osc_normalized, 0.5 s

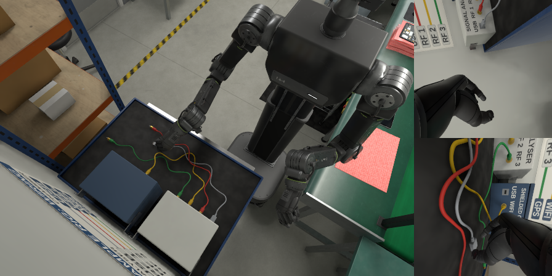R 464 -359 23, 21 -70 -68, 96 29 0, 16, tips 13 19 104, 13 60 105, 5 36 62, -9 34 56, -18 33 50. L 466 208 135, 35 74 -57, -91 42 0, 13, tips 13 -21 104, 12 -57 106, 5 -36 62, -8 -33 56, -18 -33 49. Base. Camera 714 20 958, -37 -23 -90, -57 82 3

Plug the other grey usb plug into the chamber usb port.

[0.000, -0.002, -0.045, 0.000, 0.000, 0.000, 0.60, 0.000, 0.000, 0.000, 0.000, 0.000, 0.000, 0.000, 0.000, 0.000, 0.000, 0.000, 0.000, 0.000, 0.000, 0.000, 0.001, 0.002, -0.001, 0.000, 0.000, 0.000, 0.69, 0.000, 0.000, 0.000, 0.000, 0.000, 0.000, 0.000, 0.000, 0.000, 0.000, 0.000, 0.000, 0.000, 0.000, 0.000, 0.000, 0.000, 0.000]
